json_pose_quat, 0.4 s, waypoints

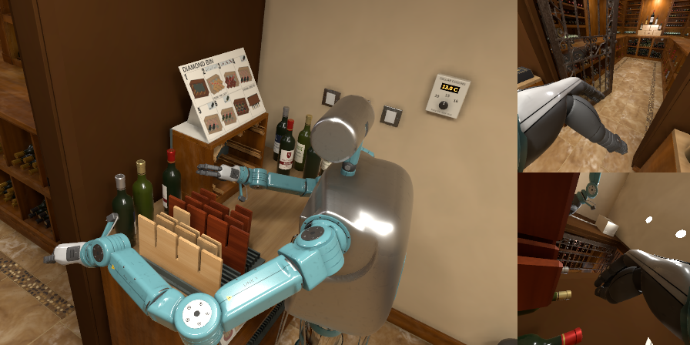R 563 -138 291, 98 18 -6, -10 75 65, 0, tips 14 41 123, 23 53 125, 4 55 125. L 669 360 255, 41 -52 -75, -80 -60 -3, 96, tips 16 9 124, 21 -100 126, 4 -103 126. Base. Camera -20 944 1053, 27 -81 -52, -92 -37 10
{"right": {"position": [0.563, -0.138, 0.291], "rotation": [0.620, 0.191, 0.701, 0.296], "gripper": 0.000, "thumb": [0.014, 0.041, 0.123], "index": [0.023, 0.053, 0.125], "middle": [0.004, 0.055, 0.125]}, "left": {"position": [0.669, 0.360, 0.255], "rotation": [0.146, 0.833, -0.425, 0.323], "gripper": 0.096, "thumb": [0.016, 0.009, 0.124], "index": [0.021, -0.100, 0.126], "middle": [0.004, -0.103, 0.126]}, "base": [0.000, 0.000, 0.000]}

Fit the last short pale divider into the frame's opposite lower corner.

{"right": {"position": [0.558, -0.078, 0.274], "rotation": [0.485, 0.186, 0.833, 0.190], "gripper": 0.020, "thumb": [0.014, 0.030, 0.125], "index": [0.021, 0.064, 0.126], "middle": [0.004, 0.064, 0.125]}, "left": {"thumb": [0.015, 0.010, 0.124], "index": [0.021, -0.102, 0.125]}}
